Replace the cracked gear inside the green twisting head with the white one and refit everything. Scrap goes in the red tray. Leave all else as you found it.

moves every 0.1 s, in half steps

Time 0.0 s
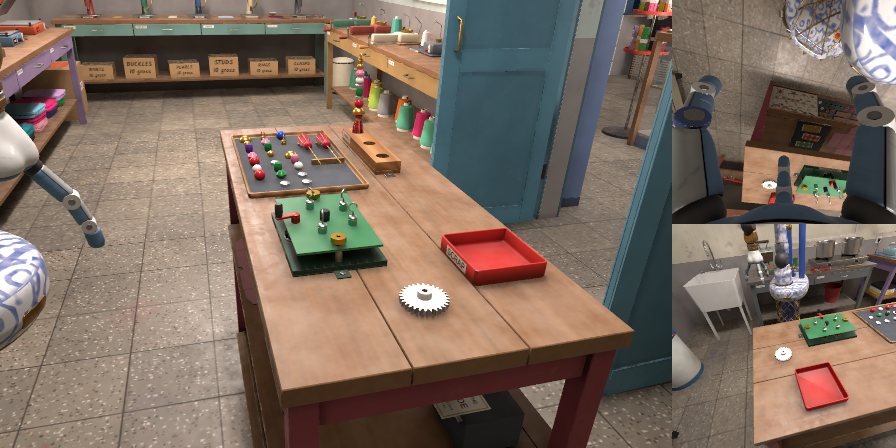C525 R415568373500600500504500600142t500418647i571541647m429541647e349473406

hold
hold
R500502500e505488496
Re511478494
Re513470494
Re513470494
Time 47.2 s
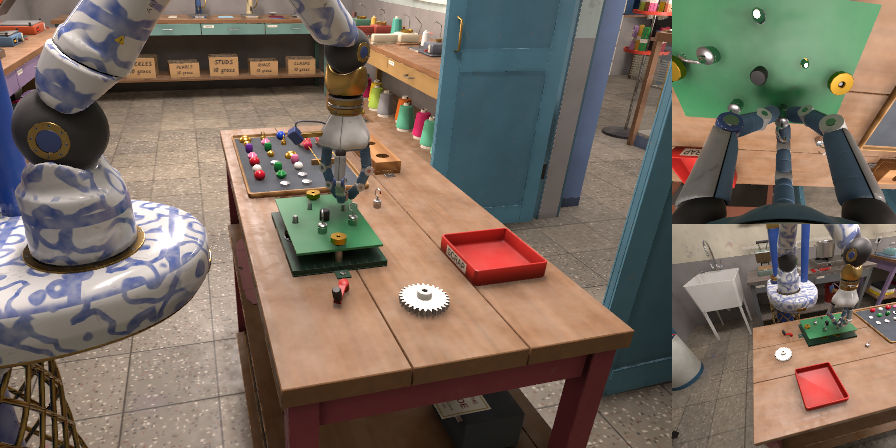C525 R505592476500600500517500599011t500486646i510506646m487507646e460479430

R500496500i494497497
R503480497
R509462490
R529456469
R549458445500502500500
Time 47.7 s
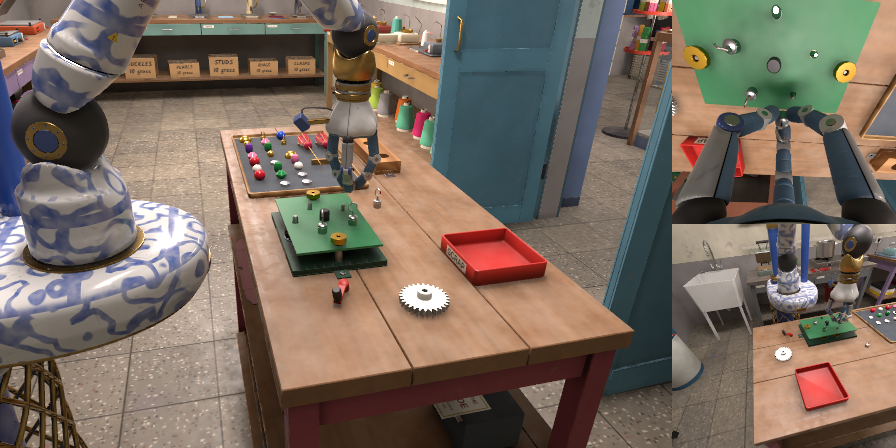C525 R508585472500600500517500599011t500486647i510506646m487507646e457477428

R565474429500504500500m508495495
R570490425500504500500
R569504423500504500500
R567512424
R558538434500504500500
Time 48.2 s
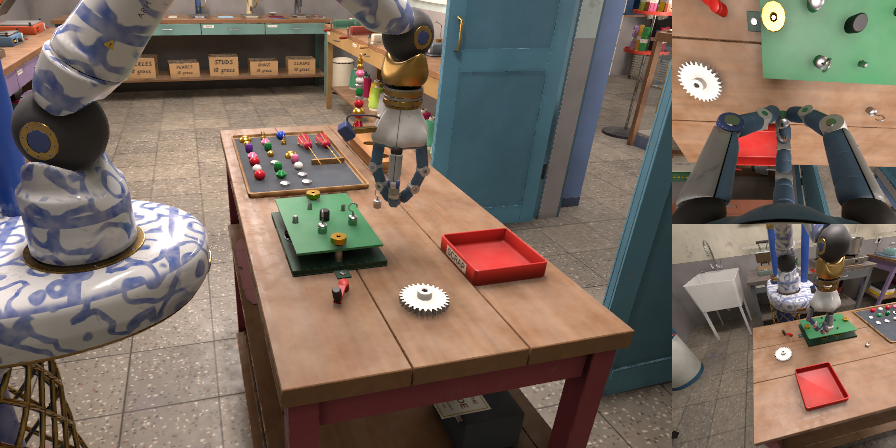C525 R528584450500600500520500598011t500486647i510506646m487507646e463481419

R548564448
R533586466499502498500t499508496i493495496m509493495
R517592482i492495495m510493494e544544493
R506576494t499509496i491495495m511493494e533536497
R499552498t499509496e522524501
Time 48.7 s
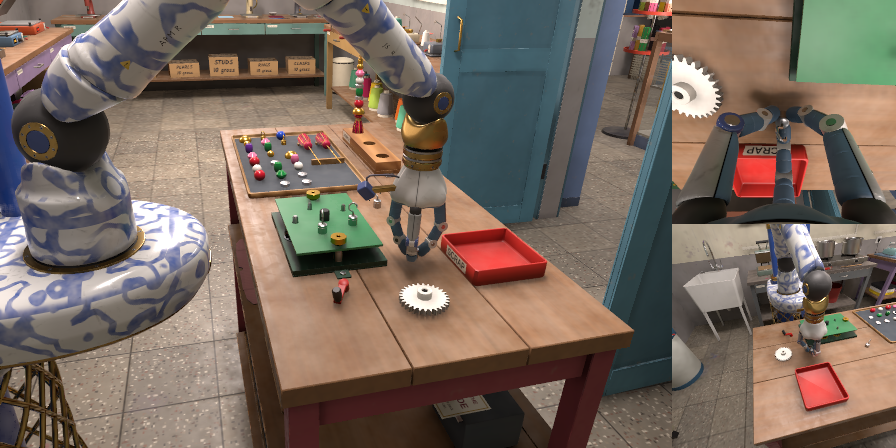C525 R534605444500600500522500598011t500486647i510506646m487507646e475492416

R498530501t499509496
R499514503t499507496i493496496m509493495
R500506500t499506497i495497497m508494496
Rt499507497i494496497m509494495
Rt499507497i492495496m510493494
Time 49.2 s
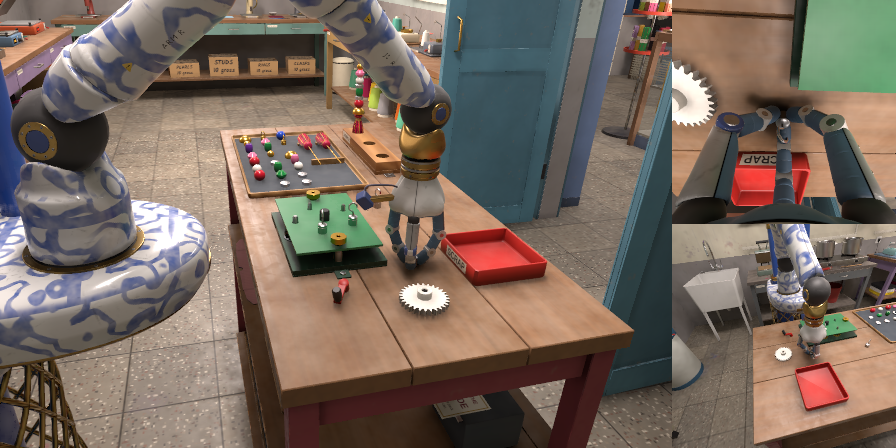C525 R534608444500600500522500598011t500486646i510506646m487507646e477494417

Rt499508496i491494495m511492493
Rt499506497i493496496m509494495
R500502500t500502499i498499499m503498499
R500500500t500499500i501500500m499500500
Ri501501500m499501500
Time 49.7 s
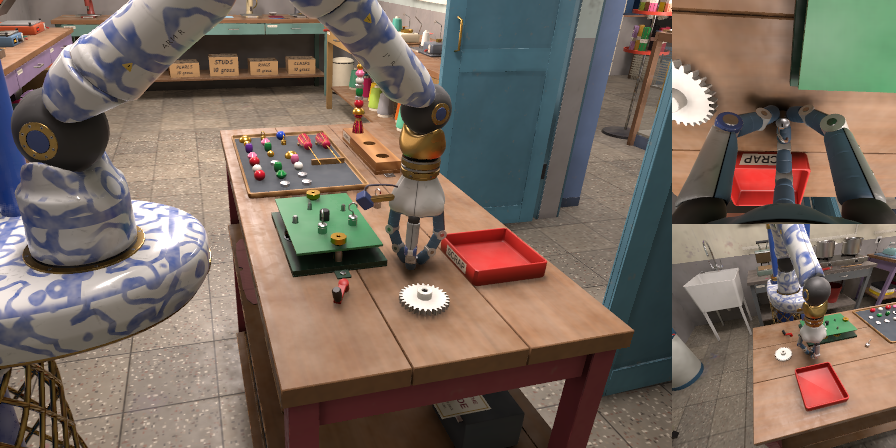C525 R534608444500600500522500598013t500485646i511507646m486508646e477494417

R498498501t500498500i502501500m498501500
Rt500497500i502501500m498501500
R500494500t500494500i506504500m495503500
R500478500t500489500i512506500m490505500
R500458500t500489500i512507500m490506500
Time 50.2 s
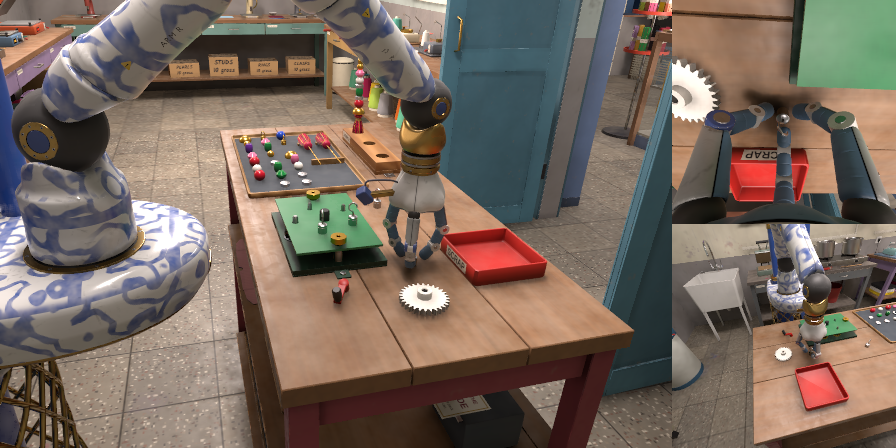C525 R534604444500600500522500598031t500476646i519511646m479512646e476493416

R497432503i509505500m493504500
R492412507
R477402514498504501500
R460408526499508503500
R440434542501510502500
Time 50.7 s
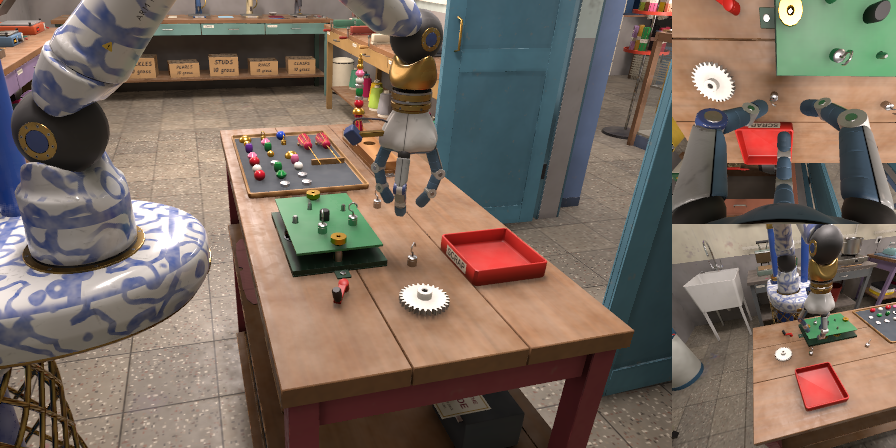C525 R527581448500600500526500597043t500471646i526515646m474515646e464481417

R423464552501510502500
R417496554500508500500
R426520549499508503500
R452532531
R476534517501502502500
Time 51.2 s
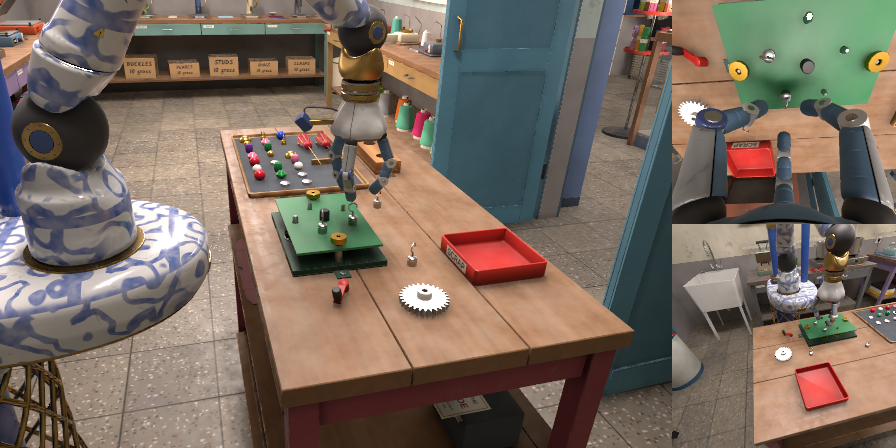C525 R510584460500600499532501595043t500471646i526515646m474515646e454475423

R491522505
R498508501
hold
hold
hold
R500512500t500504500i497498500m504498500
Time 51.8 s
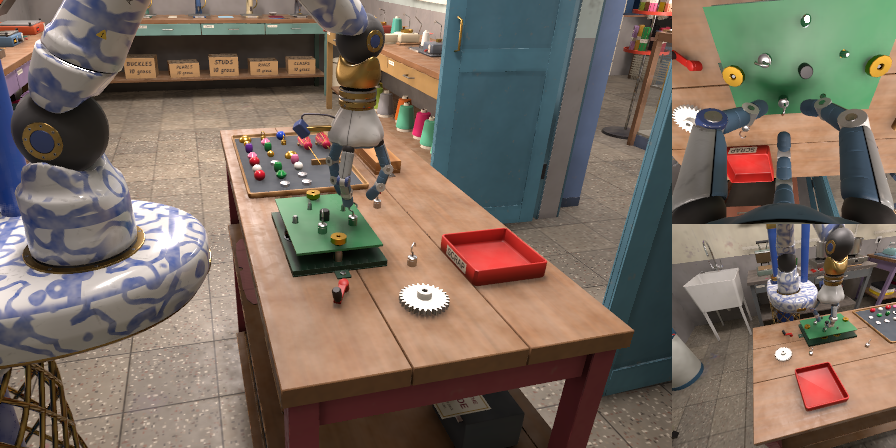C525 R509586460500600500532500595043t500471646i526515646m474515646e455475423

R500526500
R500536500i497498500
R498538501t500504500i496498500m504498500
R498534501
R500528500t500504500i496498500m504498500
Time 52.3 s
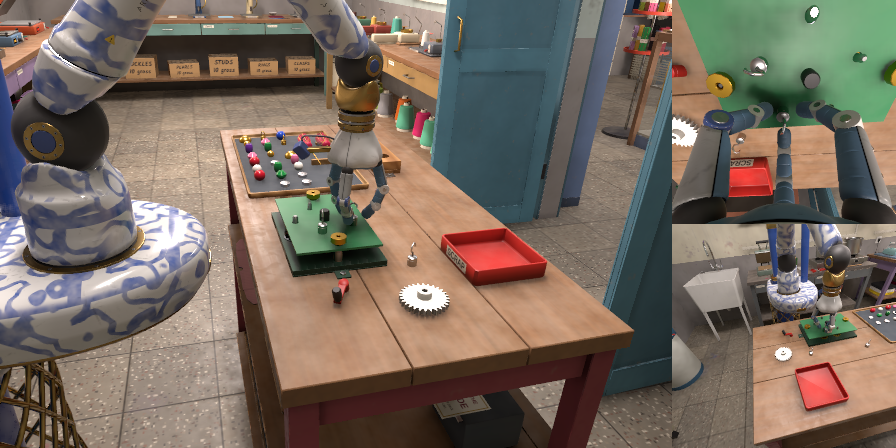C525 R509595460500600499532501595031t500477646i520512646m480512646e460479424

R500518500t500504500i496498500m504498500
R500510500i496498500m504498500
Rt500504500i496498500m504498500
Ri496498500m504497500
Rt500504500i496497500m504497500
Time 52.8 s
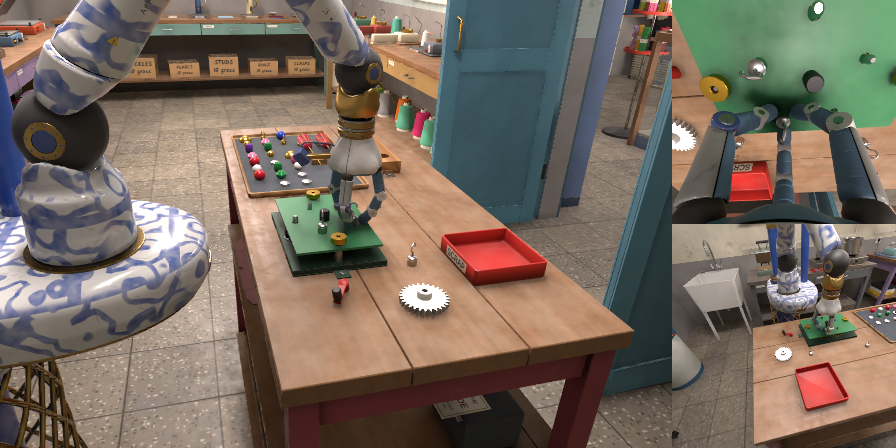C525 R509597460500600500532501595018t500483646i515509646m485509646e461480425

R500500500t500504500i496497500m504497500
Ri496497500m504498500
Rt500499500i496498500m499500500
R500498500t500504498i495497497m506497497
R500496500t500515492i483490488m519489488
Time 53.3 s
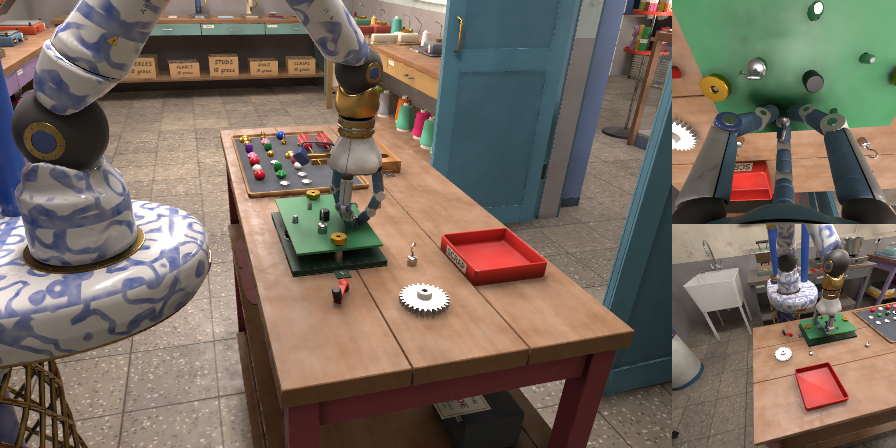C525 R509597460500600500532501595013t500484646i511507647m487507647e461480425

R500494500t500523487i473485479m529484479
R500492500t500518490i478487484m523486483
R500490500t500520489i476486482m525485481
R498488501t500522486i473484478m528484478
hold
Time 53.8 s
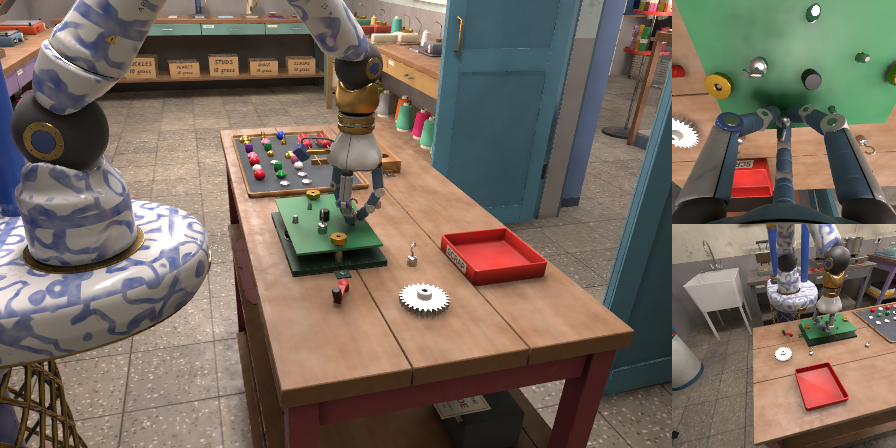C525 R509595460500600500532500595009t500486646i510506646m489506646e460479425

R500500500t500523486m528483478
Ri473483478
hold
Rt500520489i475484481m525484481
R500498500t500516491i480487485m521487485
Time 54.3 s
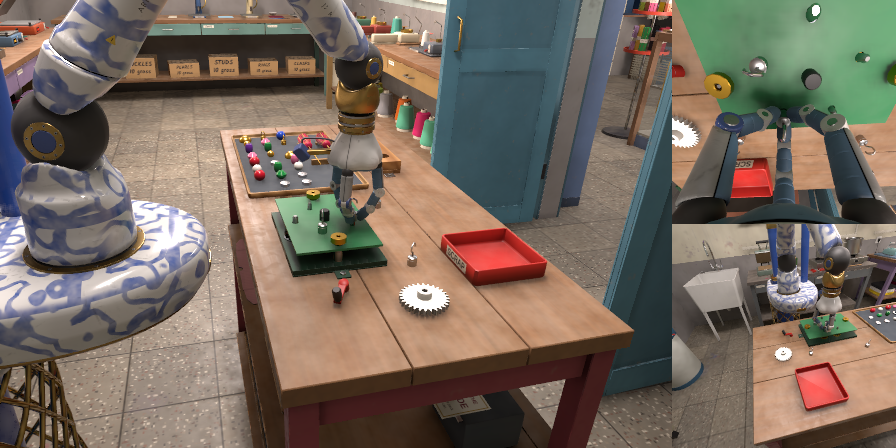C525 R509595460500600500532500595009t500487645i510506646m489507646e460479425

R500494500t500513493i483489488m517489488
R500488500t500512495i486490491m515490491
R499480498t500510495i488492492m513491492
R501472489500502500500t500510495i489493493m511492493
R502466476500506500500t500508496i492496495m508494495
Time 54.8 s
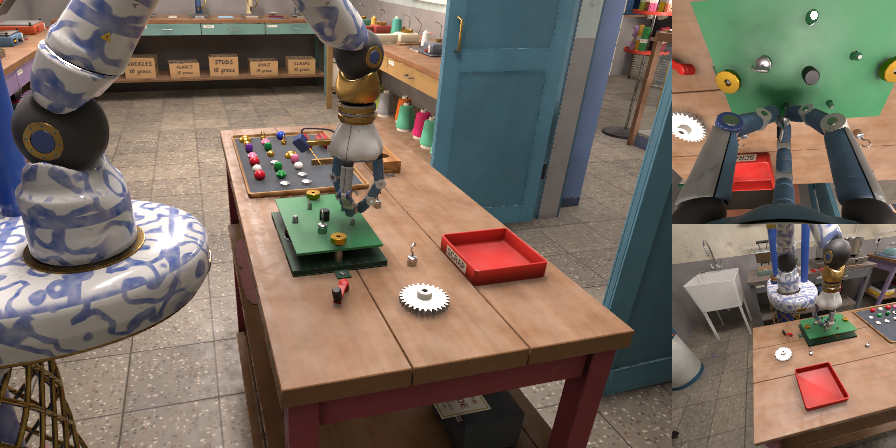C525 R509590459500600500533500594011t500485646i511505646m489506646e458477424

R506470445500514500500t500507497i493497496m507495496
R511478414500522500500i493496497m506495497
R513488396500528500500
R513496390500530500500i494496497
R513500390500532500500t500506497
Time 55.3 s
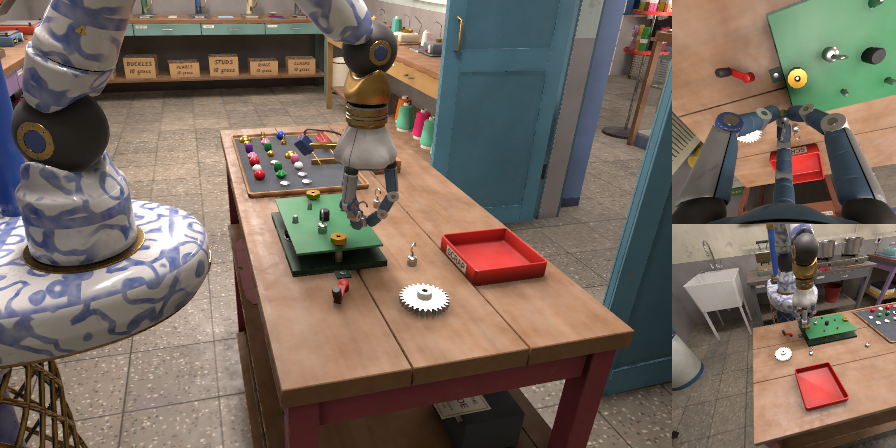C525 R512586437500600500551500586011t500485646i511506646m488507646e451473416

R511504390498530501500
R512516392498530501500
R511532401498528501500
R509562427500524500500
R505584454499518498500t500508497i492495496m508494496e549534470
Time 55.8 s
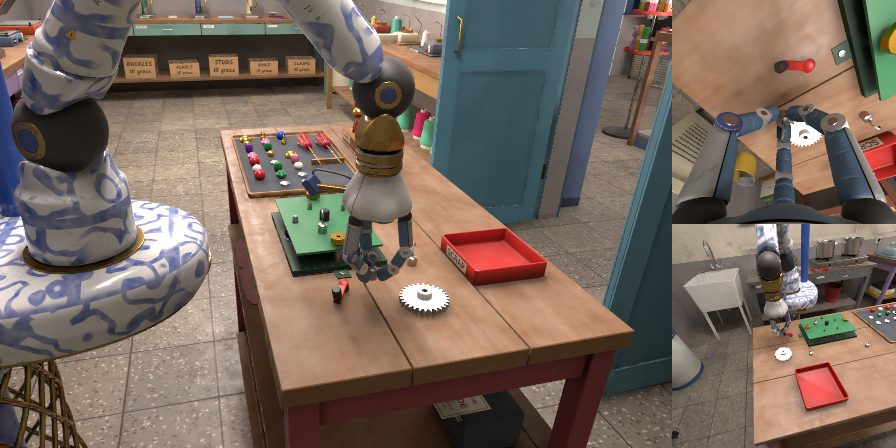C525 R515596410500600501573500568011t500485646i511506646m488507646e455476407

R503578478497510499500t500508496i491495495m509493495
R500560494t500509496i491494495
R498536501
R500518500m509493494
hold
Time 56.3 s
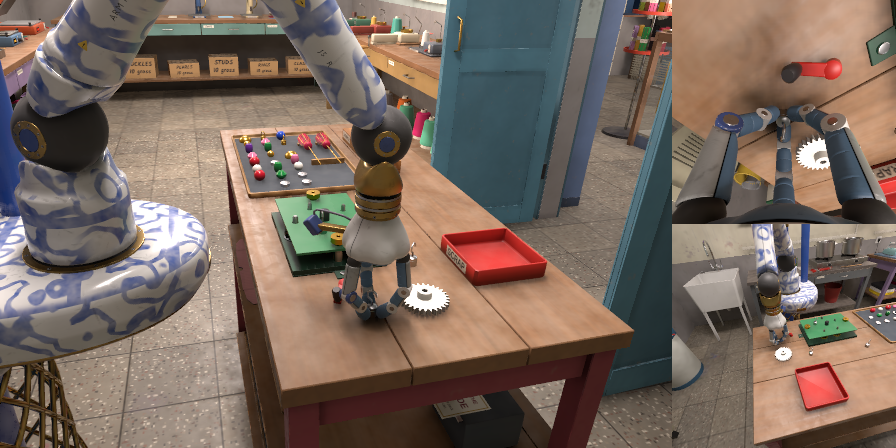C525 R515608408500600499575500566011t500486646i511506646m489507646e463482404

hold
R500502500t500506497i493496496m506494496
R500500500t500502499i498499499m502498499
Rt500499500i501500500m499500500
R501498502t500499500i501501500m499501500
R501496502t500498500i502501500m498501500
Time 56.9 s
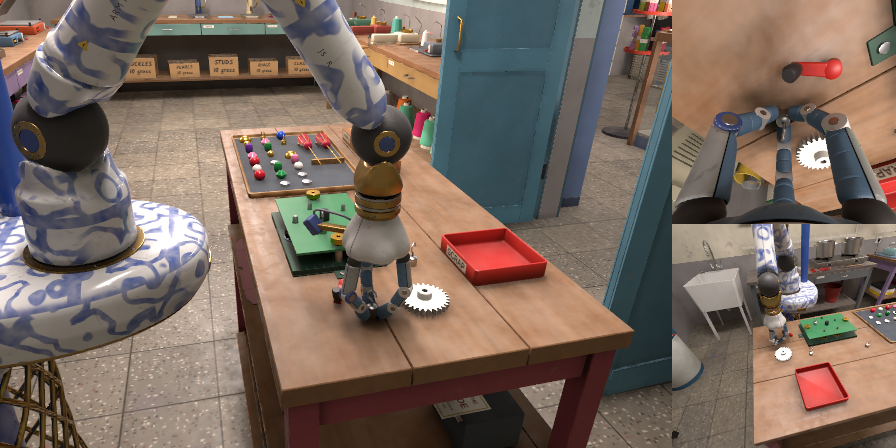C525 R515608408500600499575500566014t500484646i513507646m487507646e463482405

R500492500t500498500i502501500m498501500
R500474500t500494500i506503500m495503500
R501450502t500489500i510506500m490506500
R498420505t500489500i511507500m489506500
R494398513500498500500
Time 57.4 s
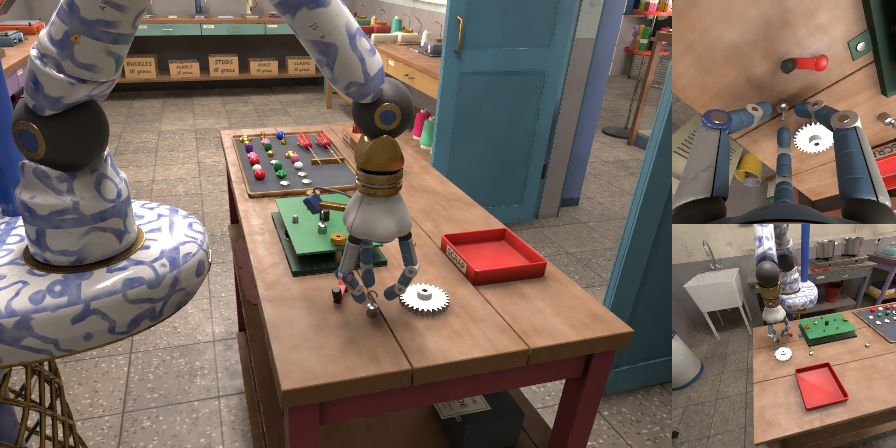C525 R515597408501600499575500566035t500473646i522512646m478513646e456477406

R486392532500490500500
R476402555501486502500
R465434582501484502500
R457468602501482502500
R452490612501482502500
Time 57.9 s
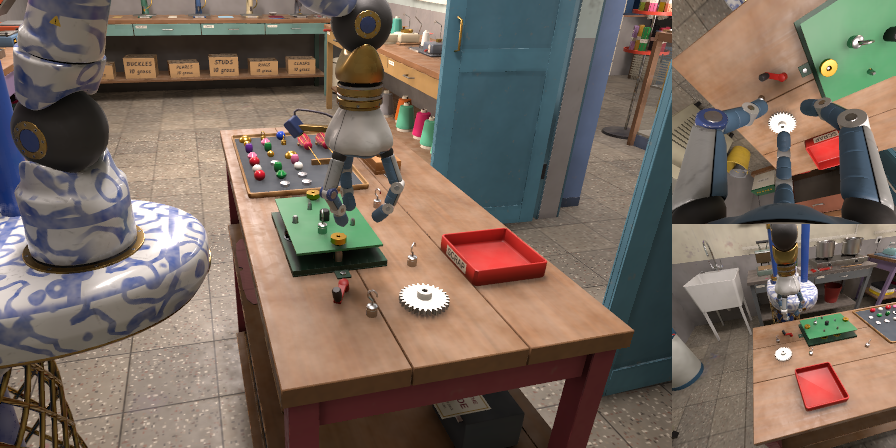C525 R507576425501600499567500575043t500470646i526515646m474515646e440468414

R452502612501482502500
R453518605501484502500
R458534595501486502500
R474544560503490501500
R488544527
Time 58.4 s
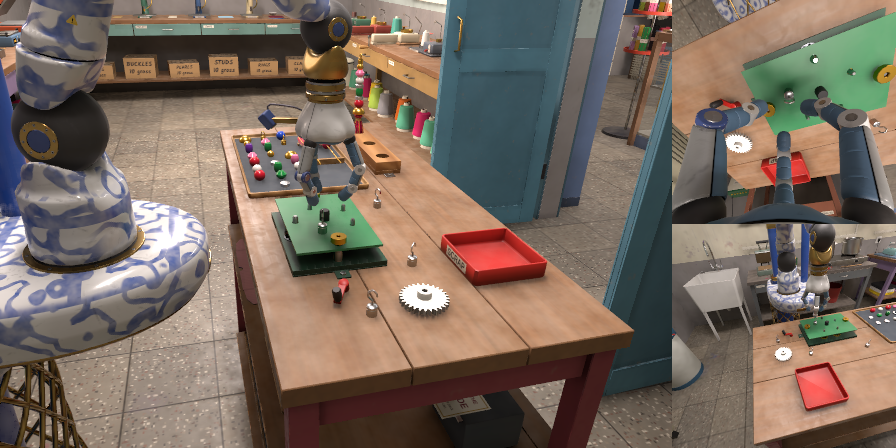C525 R497582451500600499556501583043t500470646i526515646m474515646e441469421

R496528508
hold
hold
hold
R500500500
hold
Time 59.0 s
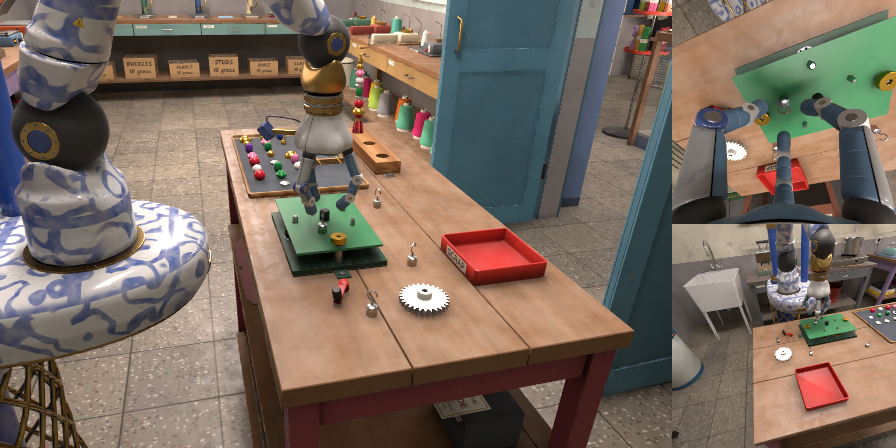C525 R496586452500600500556500583043t500470646i526515646m474515646e443470421

hold
R500512500t500502500i498499500m502499500
R500526500t500504500i496498500m504498500
R499534503t500504500
R498536501t500504500i496498500m504498500
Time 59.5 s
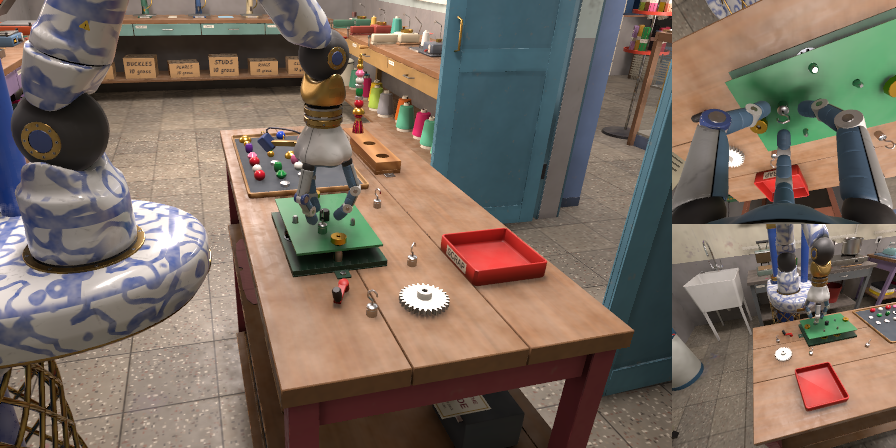C525 R496592452500600500555500583036t500474646i523513646m477513646e447471422

R500534500t500504500i496498500m504498500
R500528500t500504500i496498500m504498500
R500518500t500504500i496498500m504498500
R499510498t500504500i496497500m504498500
Rt500504500i496497500m504498500
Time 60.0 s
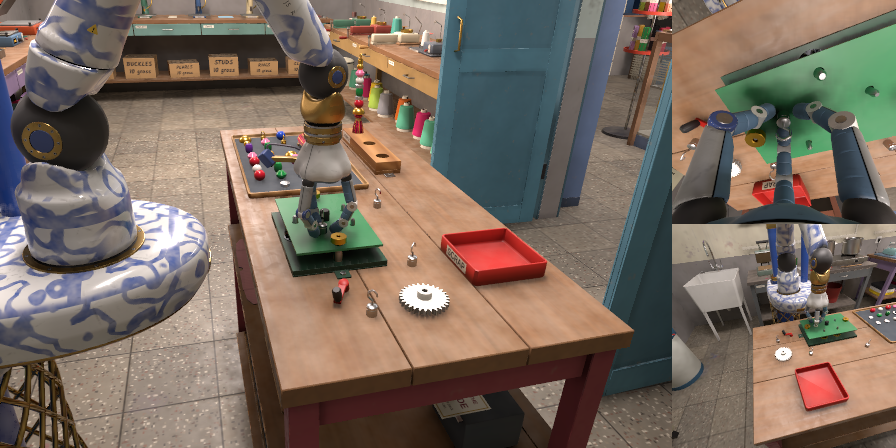C525 R496597452500600500555500583024t500480646i517510646m482510646e451473422

R500500500t500504500i496497500m504498500
Rt500504500i496498500m504498500
Rt500504500i496498500m504498500
Rt500504500i496498500m504497500
Rt500500501i496497500m500499500
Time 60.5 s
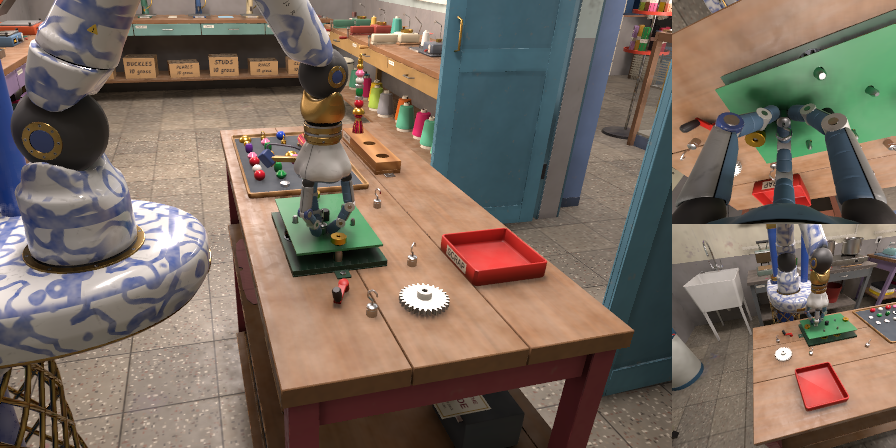C525 R496597452500600500556500583014t500485647i512507647m487508647e451473422

R500498500t500504498i494496497m506496497
R500496500t500515492i482490488m519489488
R500494500t500524486i473485478m529483478
R500492500t500519489i478488484m524486483
R500490500t500520487i476486481m526484480
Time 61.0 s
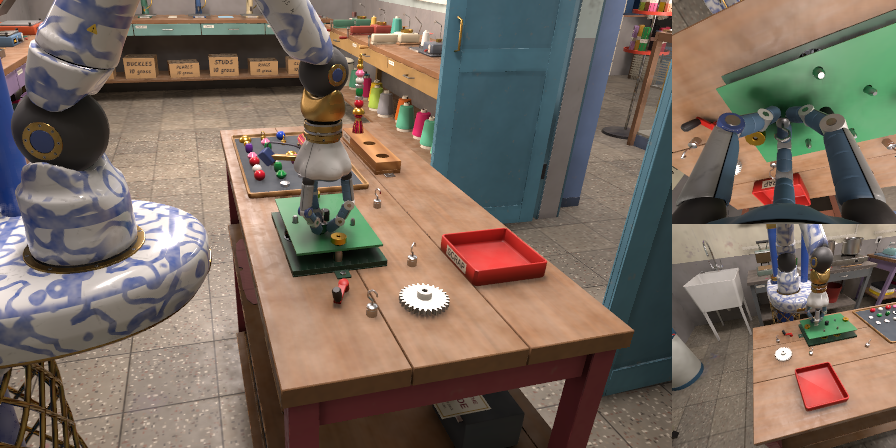C525 R496596452500600500555500583009t500487646i510506646m488507646e451473422

R500490500t500519488i477487483m524485481
Rt500517490i479488485m523486483
hold
hold
R500498500t500514493i483490489m518488488
R500496500t500511494i486492491m515490490
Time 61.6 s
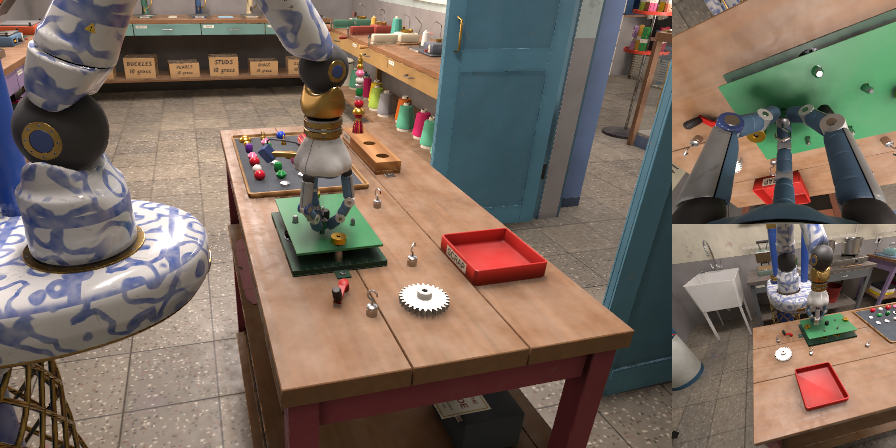C525 R496595452500600500556500583010t500487646i510506646m488507646e450473422

R499488498t500510495i489494493m513491492
R499480498t500509496i491495495m511492493
R501472491500506500500t500508496i492495495m510493494
R503466478500518500500t500507497i493496496m509494495
R504470444498552501500
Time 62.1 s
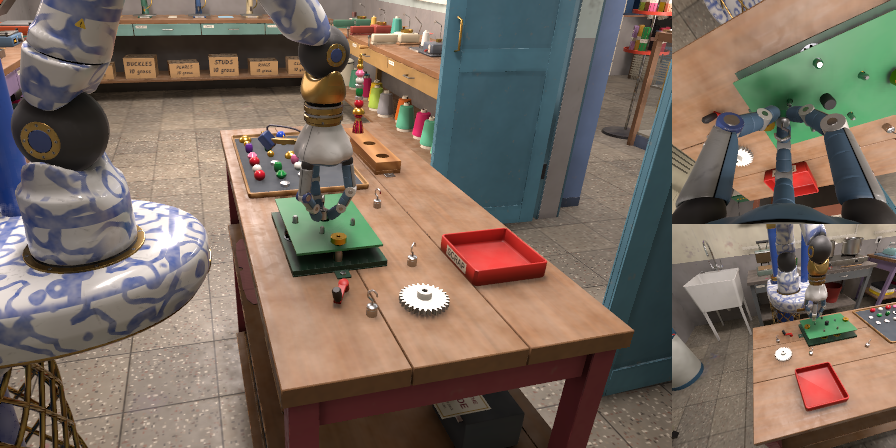C525 R497588448500600500564500576011t500486646i511506646m488507646e445470421

R506478411498586501500i493496497
R506488394500604500500
R507496390500610500500t500508496i492496496
R508500387498610501500t500509496i491495495m510493494
R509502389498610501500m511493494
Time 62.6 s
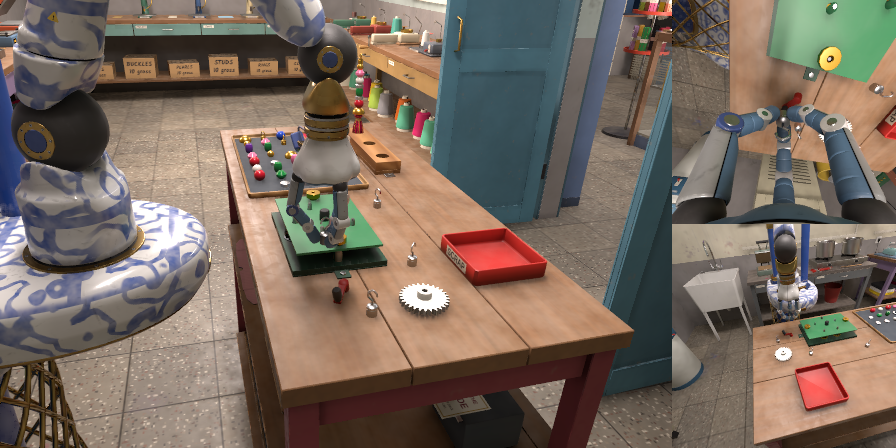C525 R498586419500600500599500488011t500486646i511506646m488507646e439468416

R508514394500610500500
R506532401500606500500e528512471
R503562423498588501500m510493494e549524470
R502584451498566501500
R500580477498536501500
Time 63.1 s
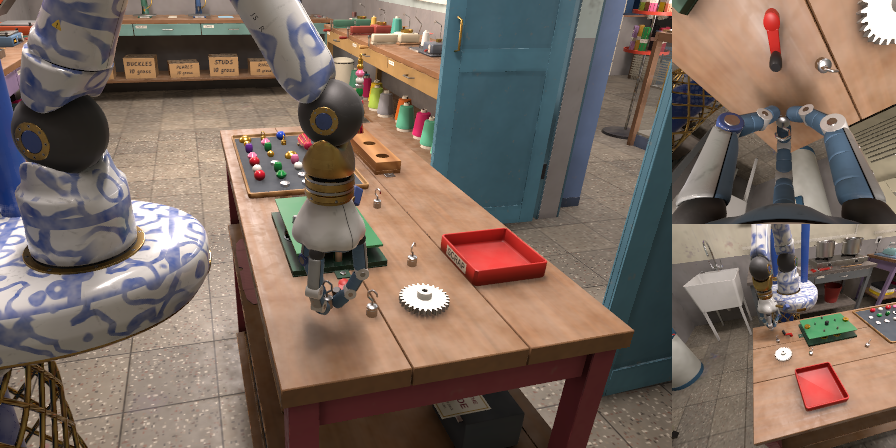C525 R499599399500600500563501422011t500486646i511506646m488507646e449473409

R502560493
R500536500
R499518503499498498500
hold
hold
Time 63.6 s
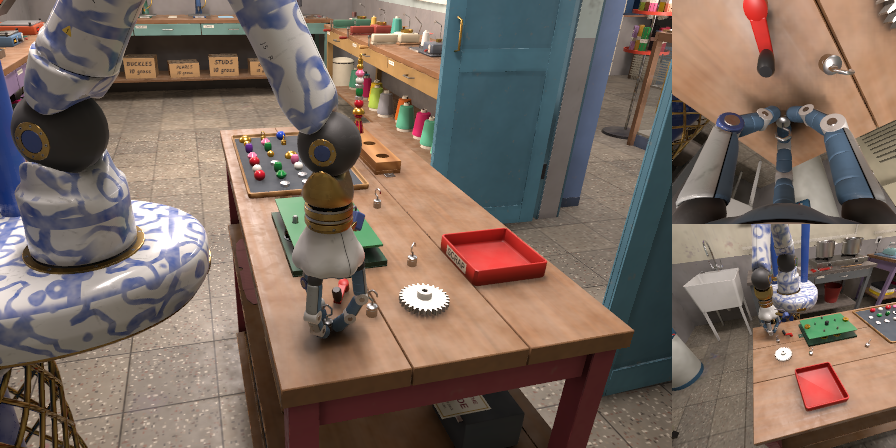C525 R499608398500600500559500419011t500486646i511506646m488507646e456477408

R501504502
hold
Rt500506497i494496496m507494496
R501502502t500502499i498499499m503498499
R501500502t500499500i501500500m499500500
Rt500499500i501501500m499501500
R498498501t500498500i501501500m498501500
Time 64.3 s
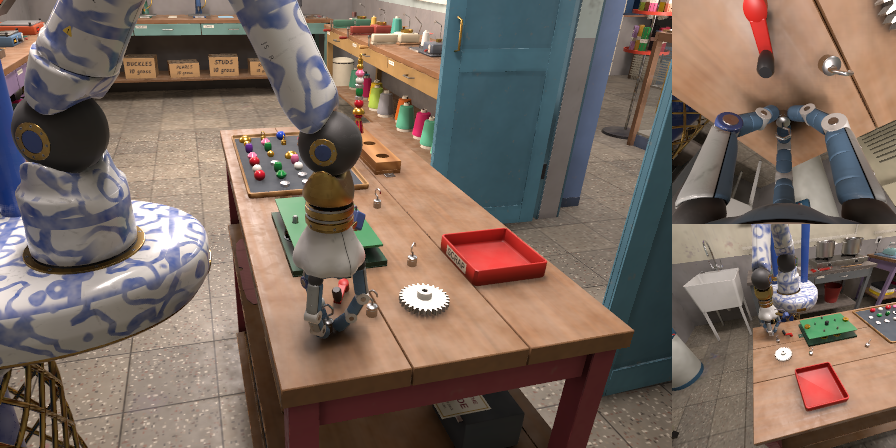C525 R499607398500600500559500419013t500485646i512507646m487508646e456477408

Rt500498500i502501500m498501500
R500492500t500494500i506503500m495503500
R501474502t500489500i510506500m491505500
R501454504500502500500t500485500i514508500m487508500
R501434510500518500500t500486500i513508500m488507500
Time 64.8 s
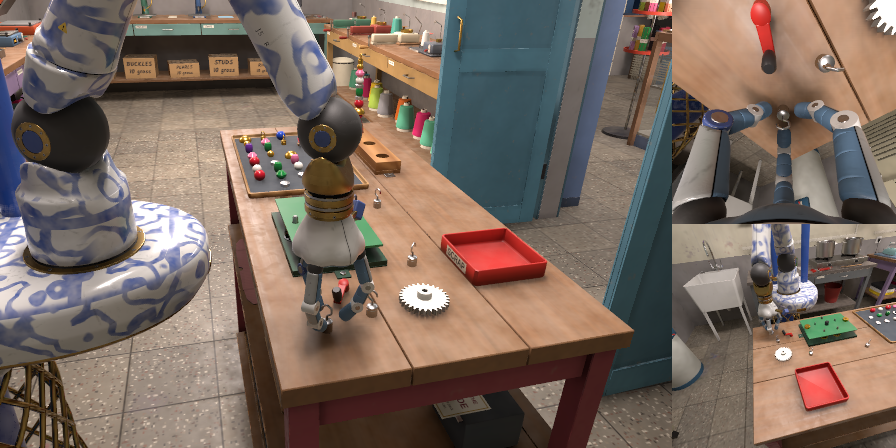C525 R499602399500600500559500419036t500473646i522512646m478513646e452474409

R501422523500538500500
R504428543500566500500
R506444561501590502500t500499500m498501500
R506468574501602502500
R507488582501604502500
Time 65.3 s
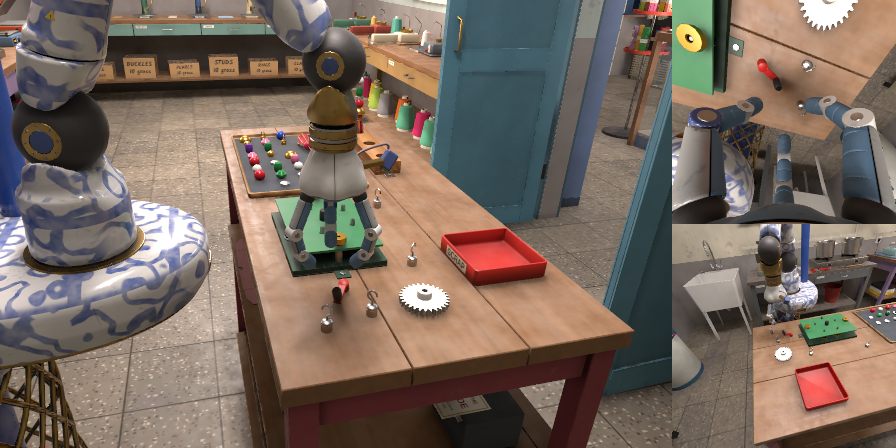C525 R500586409500600499507499400054t500464646i530518646m470518646e440469418

R506498587501606502500
R506500587500606500500
R506500585502606499500
R506500580502600499500
R505500564500576500500
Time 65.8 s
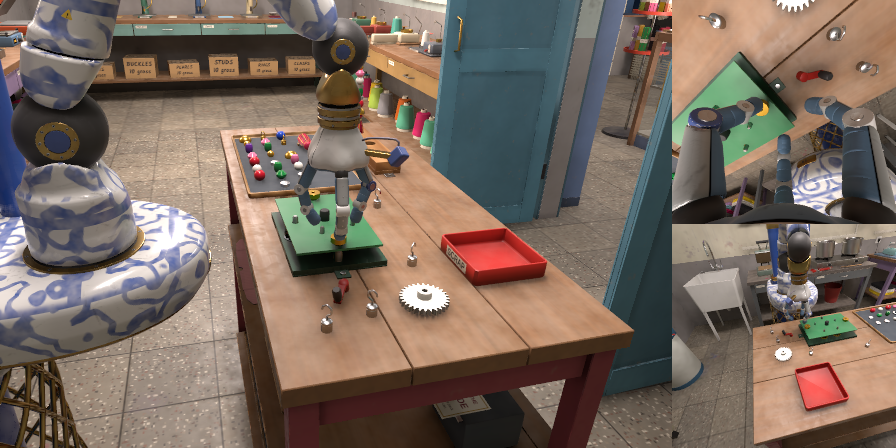C525 R502585435500600499416500446055t500464646i530518646m470518646e441469428

R504500543500550500500
R502502529502538499500e502504525
R501500516502526499500e498502526
hold
R500500500
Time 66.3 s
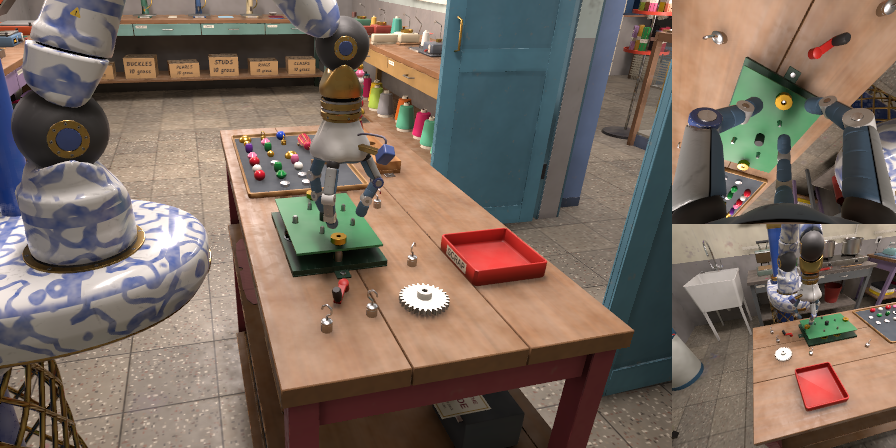C525 R503585442500600500403500475055t500464646i530518646m470518646e441470434

hold
hold
R500512500t500501500i499499500m501499500
R502524499t500505500i496498500m504498500
R502534499
